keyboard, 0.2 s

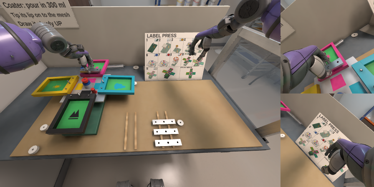R 281 236 454, 0 100 0, -30 0 96, 39, tips 15 20 124, 24 73 125, 6 74 125, -10 40 66. L -284 313 446, 3 100 1, 6 0 -100, 18, tips 15 -30 124, 24 -62 125, 7 -63 125, -11 -43 56. Base. Head -3 50. Camera 465, 0 76 65, 100 0 0

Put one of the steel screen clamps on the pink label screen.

L> f3 x15
